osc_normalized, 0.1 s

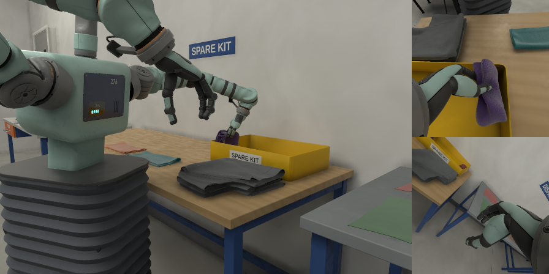R 463 -251 302, 6 7 -100, 64 76 9, 47, tips 13 10 105, 18 69 105, 4 69 105. L 310 649 128, -45 43 -78, -1 88 48, 0, tips 27 -38 104, 17 -54 104, 3 -40 106. Base. Camera 663 -744 349, -32 93 -16, 95 32 0

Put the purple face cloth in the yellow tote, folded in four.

[0.000, 0.000, 0.000, 0.000, 0.000, 0.000, -0.16, 0.000, 0.000, 0.000, 0.000, 0.000, 0.000, 0.000, 0.000, 0.000, 0.009, -0.004, -0.042, -0.014, 0.009, -0.003, 1.00, 0.000, 0.000, 0.000, 0.000, 0.000, 0.000, 0.000, 0.000, 0.000, 0.000, 0.000, 0.000]
